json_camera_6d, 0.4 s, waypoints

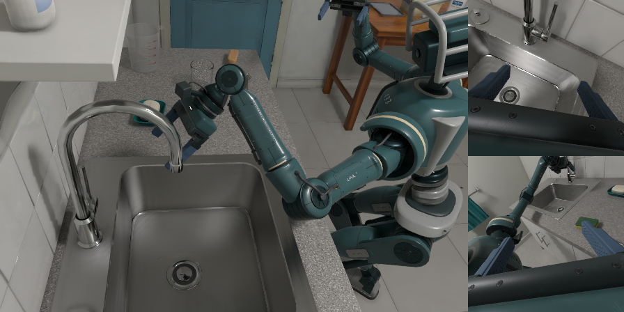R 328 -429 1150, -47 75 -46, -87 -29 41, 110. L -153 -19 815, -71 67 21, -38 -62 68, 110. Camera 1608, 9 -75 -66
{"right": {"position": [0.328, -0.429, 1.150], "rotation": [-0.176, -0.593, -0.786, -0.867, -0.285, 0.409], "gripper": 0.110}, "left": {"position": [-0.153, -0.019, 0.815], "rotation": [-0.585, -0.407, -0.701, -0.385, -0.622, 0.682], "gripper": 0.110}}

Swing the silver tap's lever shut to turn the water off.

{"done": true}
